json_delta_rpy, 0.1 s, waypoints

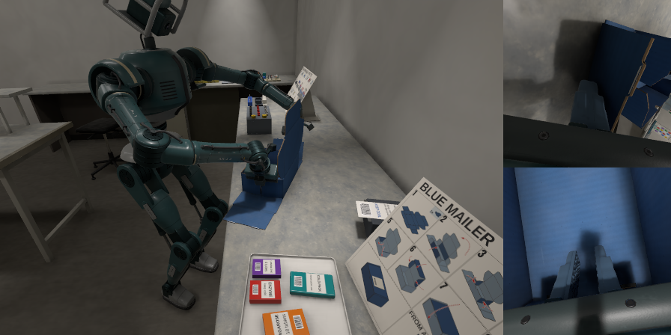R 503 -63 19, -1 50 -87, 100 5 1, 20. L 494 245 29, 3 -71 -70, 1 -70 71, 0. Base. Camera 794 -856 551, -36 81 -47, 92 39 -4

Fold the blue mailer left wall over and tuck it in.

{"right": {"position": {"x": -4.1, "y": 1.3, "z": -9.4}, "rotation": {"roll": 0.3, "pitch": 1.0, "yaw": 0.5}}, "left": {"position": {"x": 0.6, "y": -9.7, "z": 7.6}, "rotation": {"roll": -4.8, "pitch": -0.5, "yaw": 0.0}, "grip": 0.36}, "base": {"forward": -0.1, "left": -0.5, "turn_left": 0.0}}
